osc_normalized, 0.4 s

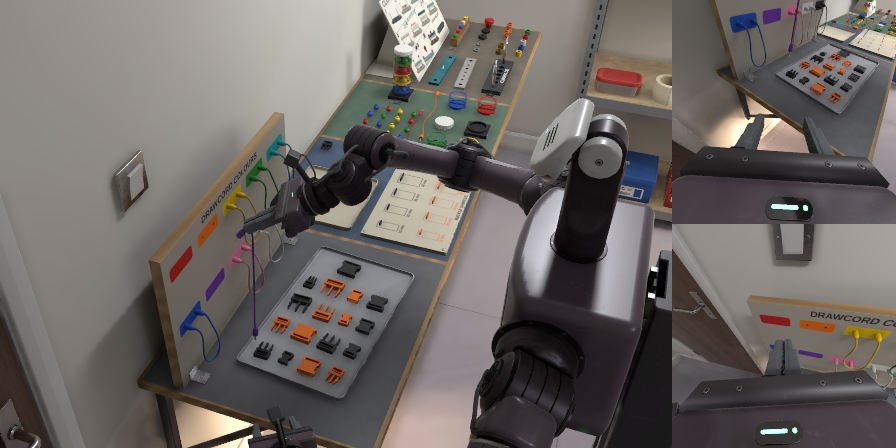R 628 -70 363, 82 27 -50, 31 -95 -1, 2. L 492 153 99, 51 -71 -48, -81 -59 0, 56. Base. Camera 67 931 1276, 28 -73 -63, -93 -36 0

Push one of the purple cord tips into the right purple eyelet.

[0.059, 0.429, -0.049, 0.005, -0.050, -0.154, 1.00, 0.000, 0.001, 0.002, 0.000, 0.000, 0.000, -0.01, 0.000, 0.000, 0.000]
